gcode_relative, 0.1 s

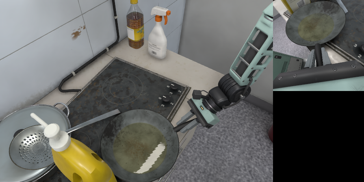R 468 237 46, -17 70 -69, 97 23 0, 21. Camera 130 408 686, 64 -2 -77, -9 -99 -5

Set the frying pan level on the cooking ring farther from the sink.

G91 G1 X0.0 Y0.0 Z3.0 A0.0 B0.0 C0.0 S0.0
